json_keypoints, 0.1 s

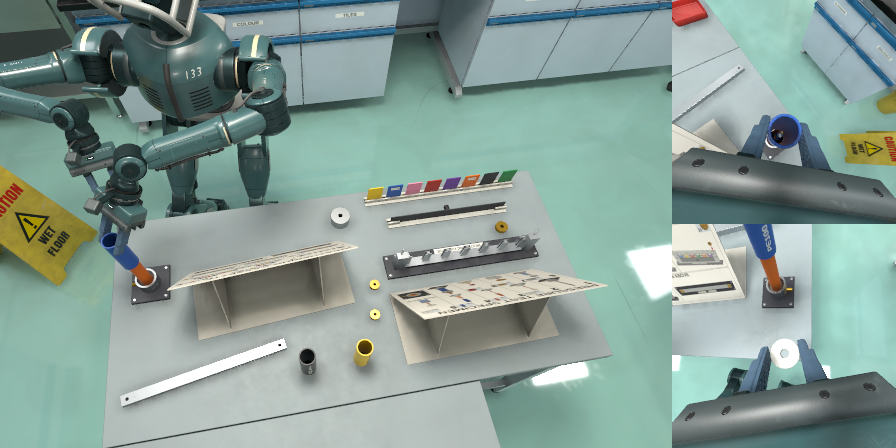R 398 -136 193, 46 21 -86, 43 -90 0, 38. L 572 -56 263, 51 -36 -78, -58 -82 0, 39. Base. Camera 996 430 1170, -48 1 -88, -3 100 3
{"right": {"points": [343.1, -161.8, 296.2, 385.8, -110.2, 192.5, 410.5, -162.5, 192.8]}, "left": {"points": [511.6, -12.8, 357.2, 555.4, -79.9, 263.2, 589.4, -32.0, 263.2]}, "base": [0.0, 0.0, 0.000]}

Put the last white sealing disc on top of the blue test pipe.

{"right": {"points": [343.0, -161.9, 296.2, 393.8, -127.4, 192.6, 402.3, -145.4, 192.7]}, "left": {"points": [511.6, -12.9, 349.2, 558.3, -75.9, 255.2, 586.5, -36.0, 255.2]}, "base": [0.0, 0.2, 0.000]}
